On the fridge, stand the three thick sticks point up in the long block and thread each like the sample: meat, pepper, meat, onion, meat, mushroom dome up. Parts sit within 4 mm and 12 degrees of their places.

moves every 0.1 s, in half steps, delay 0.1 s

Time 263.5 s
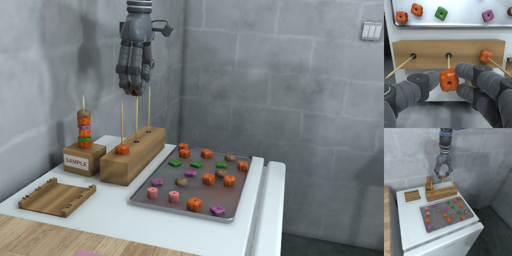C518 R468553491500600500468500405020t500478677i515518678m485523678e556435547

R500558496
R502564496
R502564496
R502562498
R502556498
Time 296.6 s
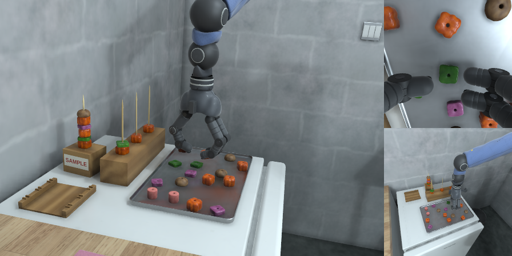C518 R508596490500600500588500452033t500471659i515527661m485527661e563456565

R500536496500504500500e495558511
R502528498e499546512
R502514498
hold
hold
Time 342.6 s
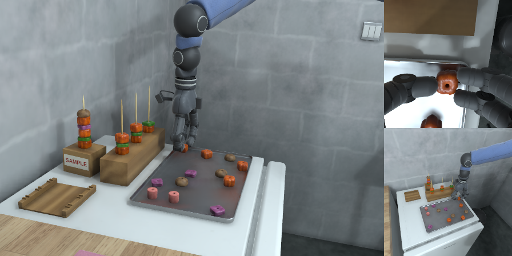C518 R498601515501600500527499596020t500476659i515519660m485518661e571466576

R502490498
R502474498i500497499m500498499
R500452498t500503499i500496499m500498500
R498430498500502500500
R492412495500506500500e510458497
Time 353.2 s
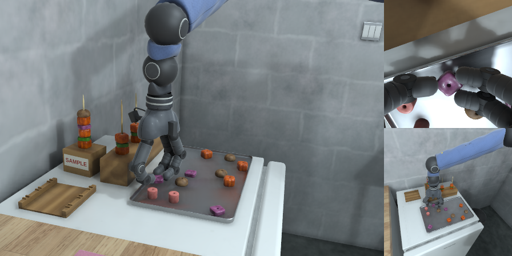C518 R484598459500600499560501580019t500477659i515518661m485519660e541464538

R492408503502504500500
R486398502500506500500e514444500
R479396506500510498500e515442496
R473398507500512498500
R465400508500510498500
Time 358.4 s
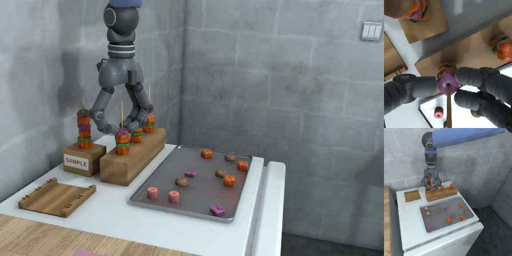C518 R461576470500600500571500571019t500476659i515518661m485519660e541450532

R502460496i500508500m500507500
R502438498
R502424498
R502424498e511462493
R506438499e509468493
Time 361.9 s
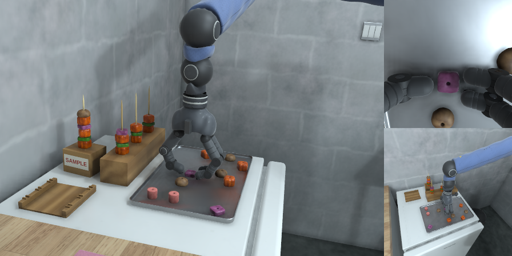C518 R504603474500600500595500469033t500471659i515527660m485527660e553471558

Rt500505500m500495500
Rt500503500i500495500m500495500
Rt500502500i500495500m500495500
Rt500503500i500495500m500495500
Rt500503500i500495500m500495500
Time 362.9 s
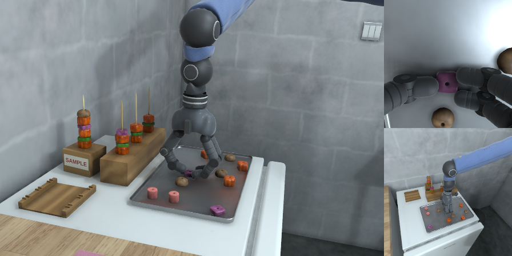C518 R504603474500600500595500469019t500477658i515519660m485518660e553471558

R500468498
R500450498e508472503
R498436500500502500500e510460501
R488420503500512498500
R477412508500522498500
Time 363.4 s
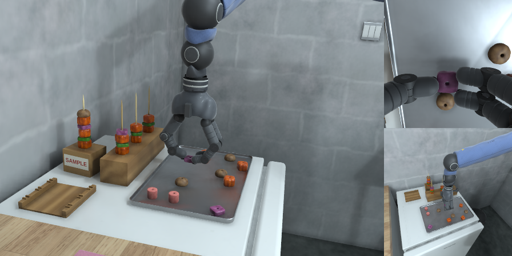C518 R503591474500600499594500467018t500478658i515519660m485518660e555465559

R466410512500532500500e512458499
R458414513502540500500e509434487
R452418517502546498500e504434478
R446420516502550500500e502454482
R441428520500550500500e501450476
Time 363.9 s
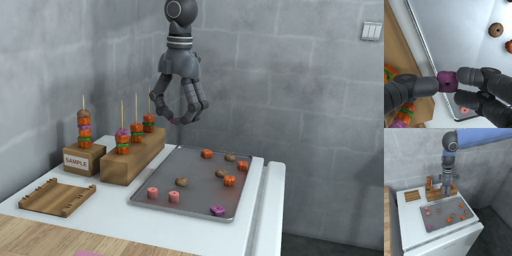C518 R492568479500600500576500435018t500478658i515519660m485518660e558449557

R435434523500548500500e497454472
R429442524502544500500e489478473
R427454526502540500500e483492472
R429470524502534500500e479500472
R437484519502524502500e478494465
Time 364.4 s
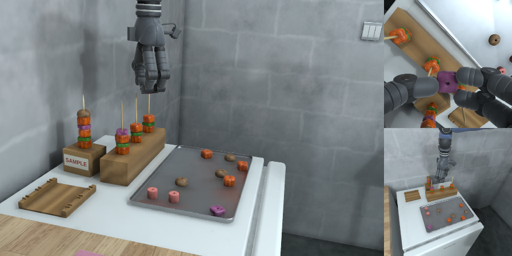C518 R470552487501600499540499408018t500478658i515519660m485518660e555440548

R454496515502512502500e484484466
R469502509e487490474
R485500504
hold
hold
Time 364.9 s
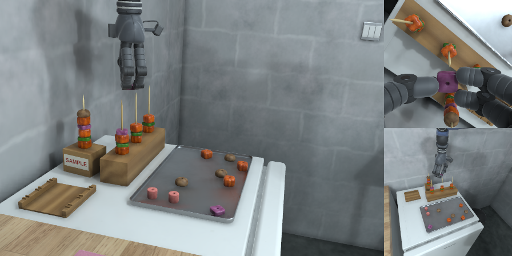C518 R462553490500600500535500406018t500478658i515519660m485518660e553437543

hold
R502498496
R506498497
R510498499
R512498499
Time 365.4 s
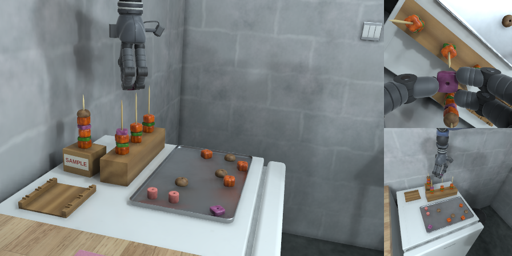C518 R463553490500600500535500406018t500478658i515519660m485518660e553437544

R514498500
R514498500
R512500499
R508502499
R506504499
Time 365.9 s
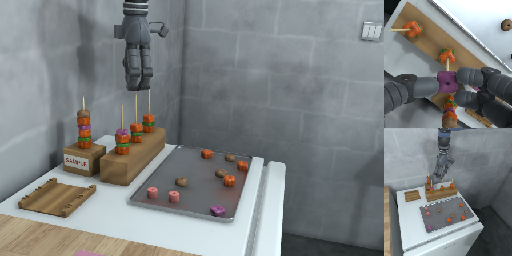C518 R466554490500600500535500406018t500478658i515519660m485518660e555437546

R504506498
R502508498
R502508498
R502506496
R502502496i500495497m500495497
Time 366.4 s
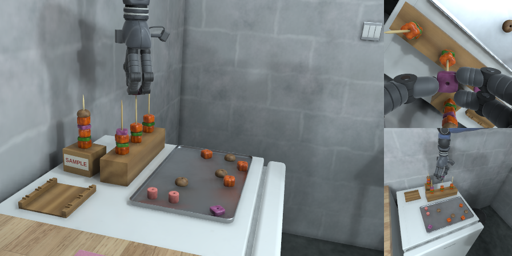C518 R466557490500600500535500406018t500478658i515519660m485518660e554439546

hold
hold
R502500498
R502512498
R504526498
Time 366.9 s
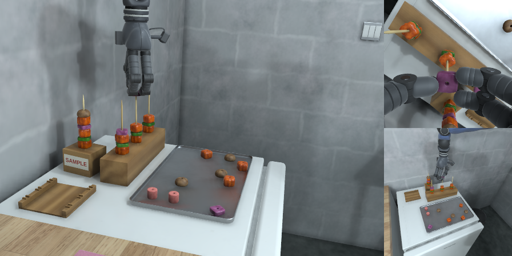C518 R466557490500600500535500406018t500477659i515518660m485518660e554439547

R506540499
R506550499
R506552499
R506550499
R502538498
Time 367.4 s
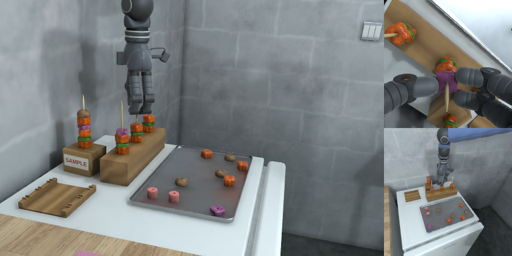C518 R467571491500600500535500406018t500477659i515518660m485518660e552446548

R502526498
R502512498
hold
hold
hold
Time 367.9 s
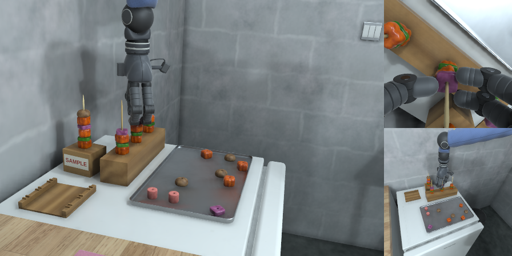C518 R467576491500600500535500406018t500477659i515518660m485518660e551450548

R502496498t500504498i500497499m500497499
R502494498t500501500i500499500m500499500
Rt500499500i500501500m500501500
R502492496t500497500i500502500m500502500
R502480496t500496500i500504500m500504500
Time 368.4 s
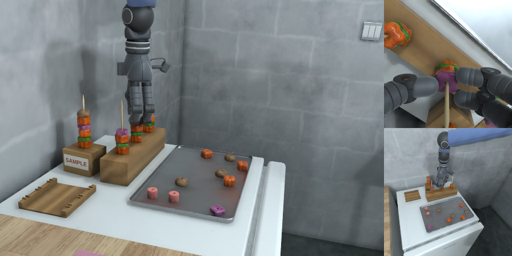C518 R467576491500600500535500406019t500477659i515519660m485518660e551450548

R502462498t500494500i500508500m500508500
R502438498t500496500m500507500
R502424498i500505500e511464495
R502428498e509464491
R502438496500502500500m500501500e507472493
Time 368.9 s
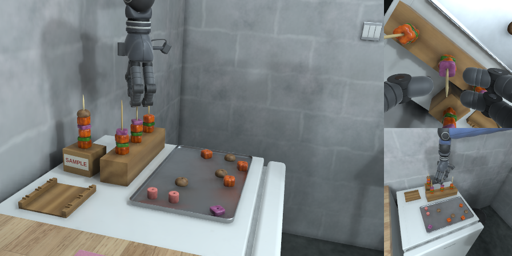C518 R467562491499600500535500406033t500471659i515527660m485526660e554444549

R513458491500504498500
R530478487500506498500
R551496477500510500500
R568510467500514500500
R579524462500518500500e511516523
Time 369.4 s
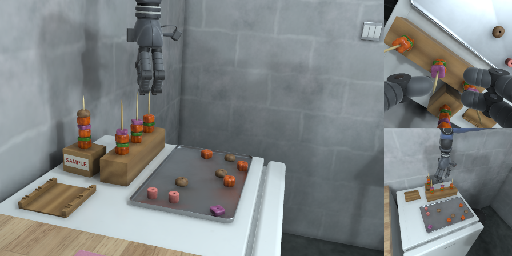C518 R475555487499600500529500404034t500471659i515527660m485527660e558439551

R585534459500522500500e509520523
R587540457500524498500e506528523
R585544459498526498500e502534520
R585546461498526498500e500534518
R583546461498526500500e498534514
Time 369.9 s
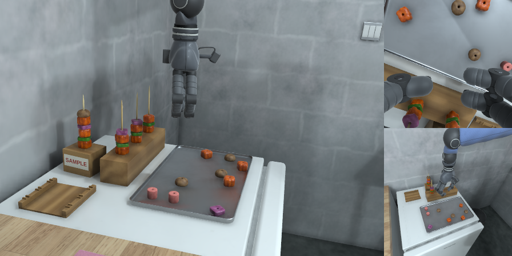C518 R498566476500600500506500400034t500471659i515527660m485527660e560444557

R583552461500524500500e493538509
R581556461500522498500e487540505
R577558462498516498500e486540500
R572560466498512498500
R559560472
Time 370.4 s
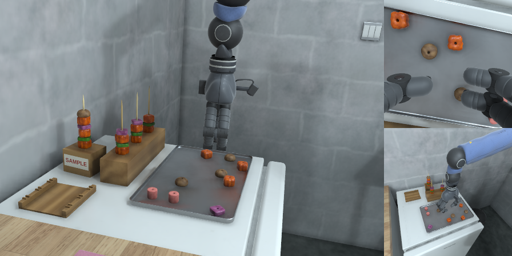C518 R520582466500600500486500401034t500471659i515527660m485527660e557453558

R543556479
R523548489
R511536495
R504518498
hold
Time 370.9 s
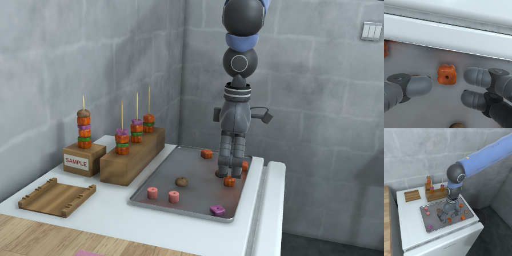C518 R528596463501600500485500401034t500471659i515527660m485527660e553463556

hold
R500508498500496502500e500502500
R500520500500490502500
R500522500
R502520500
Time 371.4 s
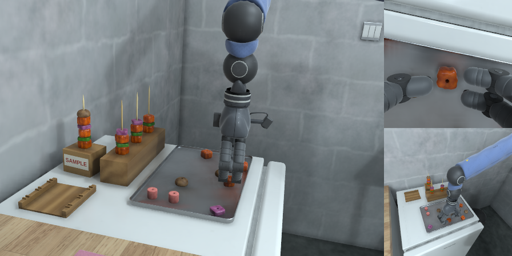C518 R527599463500600500489500401034t500471659i515527660m485527660e552464556

hold
hold
hold
hold
R500498498t500505500i500496500m500496500
Rt500506500i500495500m500495500
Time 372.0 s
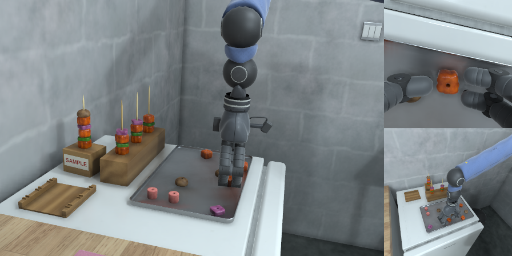C518 R528601463500600499489499401034t500471659i515527660m485527660e552467556

Ri500495500m500495500
Rt500503500i500495500m500495500
Rt500502500i500495500m500495500
Rt500503500i500495500m500495500
Rt500503500i500495500m500495500
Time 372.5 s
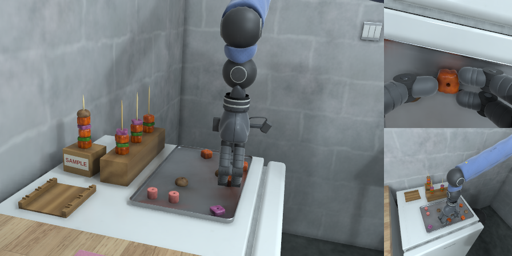C518 R527601463500600499489499401021t500477659i515520660m485520660e552467556

Rt500499500i500498500m500500499
Rt500501499i500499499m500498499
Rt500503497i500498498m500497498
R502496498t500504497i500497498
R502484498
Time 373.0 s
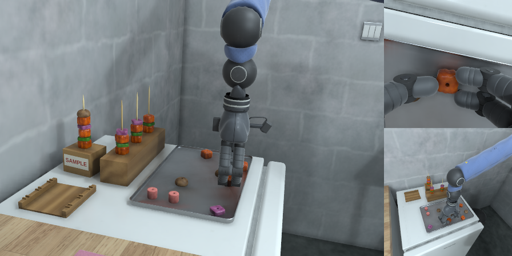C518 R527601463500600499489499401019t500477659i515518660m485519660e552467556

R500466498t500505498i500496498m500496498
R496442498
R488424499e517450506
R472414501500504498500m500495498
R453410503502510498500t500505498
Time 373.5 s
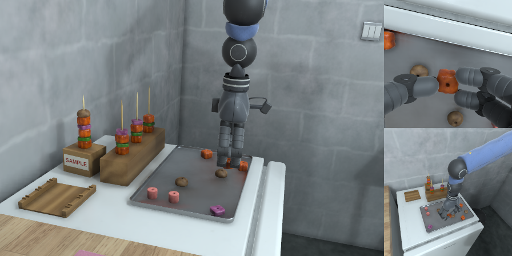C518 R525587464499600499489499401018t500478659i515518660m485519660e555459557

R439414505502516500500
R431420506500518500500e509460493
R425428508500520498500e503464488
R420432509500522500500e498464478
R417438509502524500500e496446463
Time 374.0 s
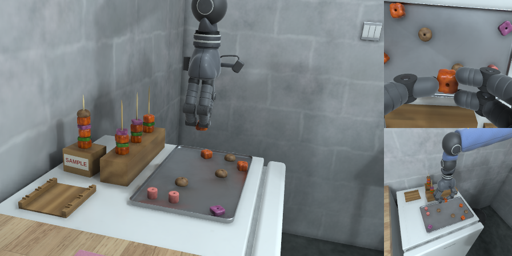C518 R506566466501600499472499404018t500478659i515518660m485518660e557446555

R411442508502524500500e491450459
R409448508502522502500e486474464
R406458510502522502500e480490464
R402466511500522502500e473498457
R402474509500518502500e469504454
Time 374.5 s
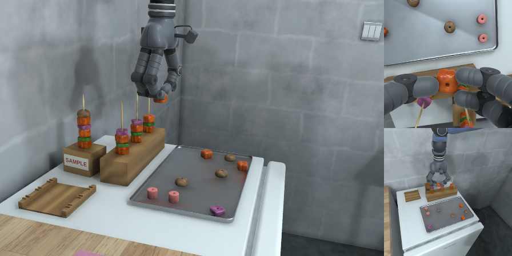C518 R480552469501600499452500412018t500478659i515518660m485518660e554436545

R409484508502514502500e465510452
R421494507502510502500e467514454
R441502506502506502500e474514463
R461504504
R482502500
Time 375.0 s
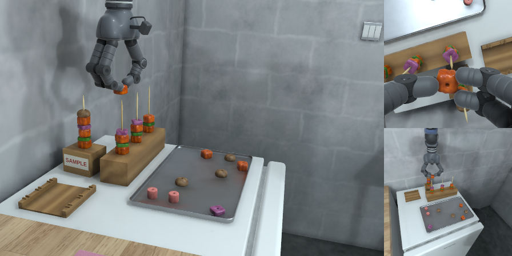C518 R458550472501600499443500418018t500478659i515518660m485518660e547437532

hold
hold
hold
hold
R505498494
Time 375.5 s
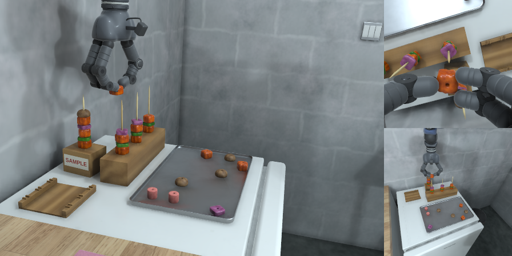C518 R457550472500600500443500418018t500478659i515518660m485518660e546438531

R509498493
R509498491
R509498491
R511498491
R511498491
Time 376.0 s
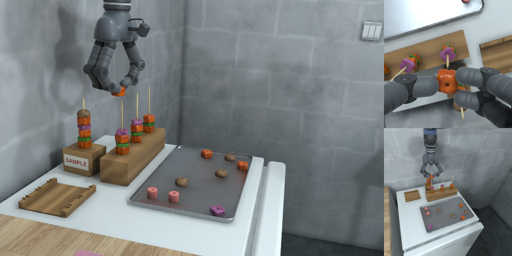C518 R459551471500600500443500418018t500478659i515518660m485518660e546438531

R509498491
R509500493
R507502495
R504504496
R504506496
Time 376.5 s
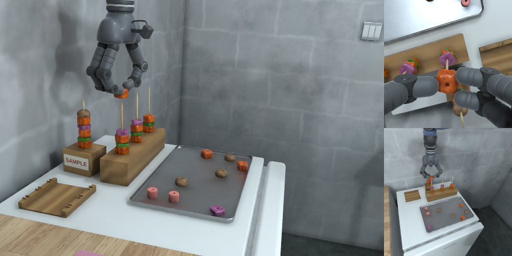C518 R460552470500600500443500418018t500478659i515518660m485518660e546438532

R502506496
R502506498
R502506498
hold
hold
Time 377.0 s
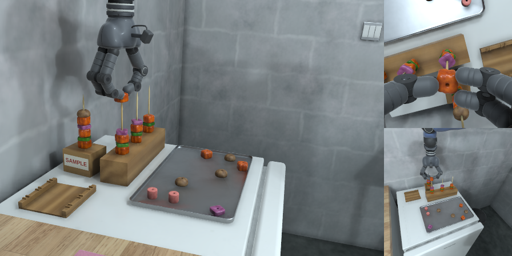C518 R460554470500600500443500418018t500478659i515518660m485518660e545440532

R502498496
hold
R502500498
R504516498
R504536496
R505554494
R507560495
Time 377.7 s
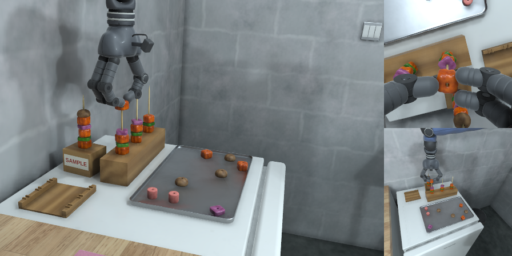C518 R461560469500600500443500418018t500478659i515518660m485518660e544443532

R506552497
R504534498
R502516496
hold
R502496498
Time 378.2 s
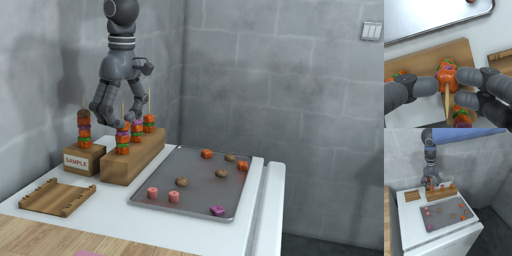C518 R461571469500600500443500418018t500478659i515518660m485518660e542450533

hold
Rt500504498m500496499
Rt500502499i500499499m500499499
Rt500499500i500501500m500501500
R502494496t500498500i500502500m500502500
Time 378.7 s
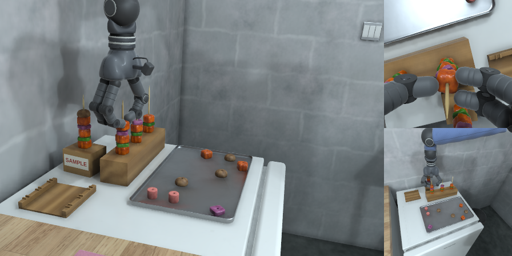C518 R461571469500600500443500418018t500478659i515518660m485519660e542450533

R502492496t500496500i500504500m500504500
R502480498t500493500i500509500m500508500
R502466498t500495500
R502448498e507472495
R502434498
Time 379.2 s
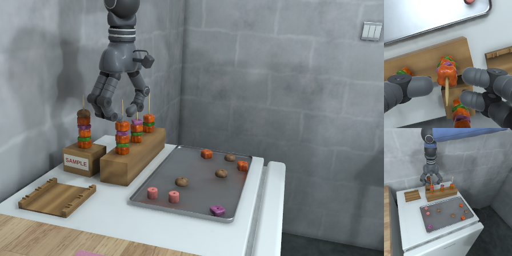C518 R461566469500600500443500418033t500471659i515526660m485526660e543448534

R504436496
R511452495500498500500
R527470493500496500500t500501500
R545490489500494498500
R564514485500492498500e512502521
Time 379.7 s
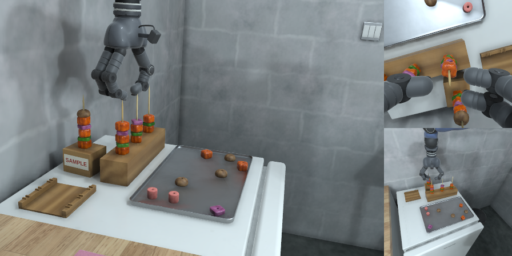C518 R465554468500600500445499417034t500471659i515527660m485527660e547440535

R575532480500488500500e511510527
R579546481500486500500e507524529
R579558479500484500500e503530525
R572566482500484498500e500534520
R566570483498486498500e496540518
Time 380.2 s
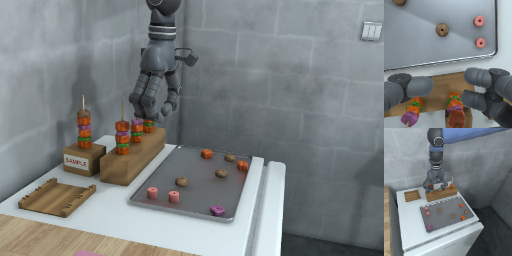C518 R485566463499600500456500410033t500471659i515527660m485527660e550443542

R558578484498488500500e492546515
R548582487500490500500
R533578490500494500500
R521570492
R512556497e490540501
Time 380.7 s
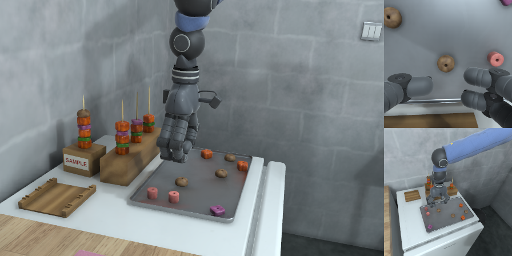C518 R498588460500600500464500407033t500471659i515527660m485527660e547455544

R506538499e492524497
R502518496
R500502496500498500500
hold
R502496498500500500500
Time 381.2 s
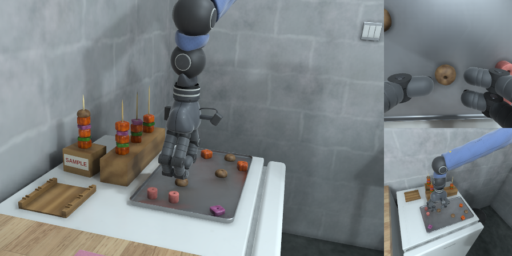C518 R499596460500600500465500406033t500471659i515527660m485527660e545460544

R502498500
R502508502
R502520504
R502526502
R502528500
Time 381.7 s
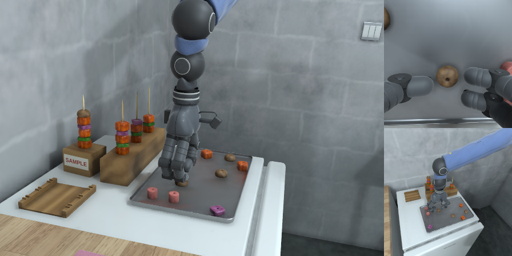C518 R499599461500600500464500407033t500471659i515527660m485527660e545462544

R502524498
R502518498
R502510498
hold
hold
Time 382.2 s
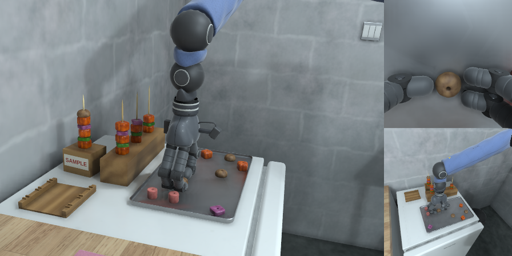C518 R499604461500600500465500407033t500472659i515527660m485527660e544466544

Rt500505500i500495500m500495500
hold
hold
Rt500503500i500495500m500495500
hold
Rt500502500i500496500m500496500
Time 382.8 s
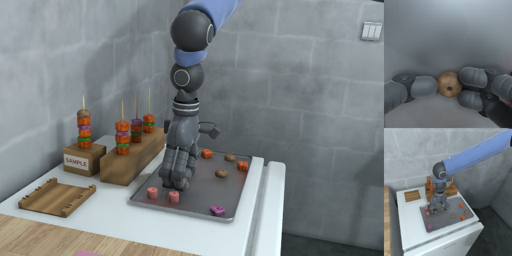C518 R499604461500600500464500407023t500476658i515522660m485522660e544466544

Rt500498500i500496500m500500501
Ri500495500m500501500
Rt500501500i500500499m500499500
Rt500504499m500498500
Rt500506498i500500499m500496499
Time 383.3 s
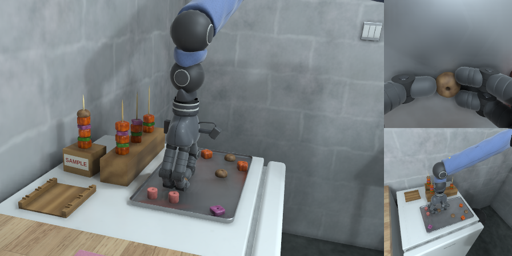C518 R499604461500600500464500407020t500476658i515518659m485519660e544466544

Ri500498499m500497499
R500492498i500496499m500496499
R502478498
R502460498i500496499e506476501
R500440498t500504499i500496499e510460501
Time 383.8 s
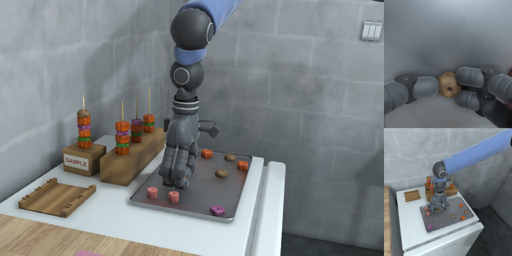C518 R499603461500600500464500407017t500478658i515518660m485518660e544465544

R496422498500502500500m500496499
R492410501500504500500
R483402504500508500500
R473402505500510498500t500505498i500495498m500495498e515448496
R465408506502512498500e511450491
